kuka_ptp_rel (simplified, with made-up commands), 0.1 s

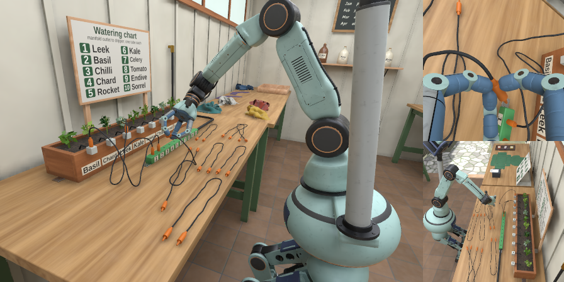R joints 9 16 109 59 61 -43, 461 106 140, 14 71 -69, 99 -11 9, 7, tips 0 -10 130, 12 9 132, -10 0 131. Torso joints 186. Base. Camera 60 762 418, 33 -88 -35, -93 -37 6

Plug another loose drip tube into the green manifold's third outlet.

PTP_REL {A1 2.33, A2 1.52, A3 -0.43, A4 3.54, A5 1.86, A6 3.75}
GRIP(0.0)
